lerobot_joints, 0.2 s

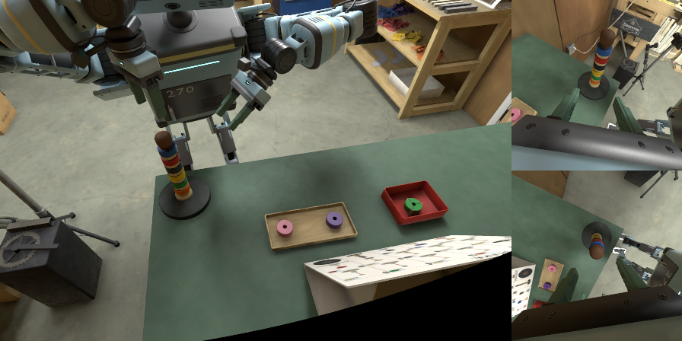R joints 159 33 -94 100 -54 101 134, 422 -136 352, 0 0 -100, -90 -44 0, 70. L joints 142 52 -101 133 -73 34 -1, 394 36 241, 14 -78 -61, -99 -17 -1, 62. Torso joints 384. Camera 992 -92 709, -63 21 -75, 36 93 -3
{"right_j1.pos": 158.5, "right_j2.pos": 32.9, "right_j3.pos": -94.1, "right_j4.pos": 100.3, "right_j5.pos": -53.5, "right_j6.pos": 101.1, "right_j7.pos": 133.6, "right_grip.pos": 64, "left_j1.pos": 142.2, "left_j2.pos": 51.5, "left_j3.pos": -100.8, "left_j4.pos": 133.0, "left_j5.pos": -73.3, "left_j6.pos": 33.9, "left_j7.pos": -1.4, "left_grip.pos": 57, "t1.pos": 384.5}

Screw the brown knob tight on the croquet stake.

{"done": true}
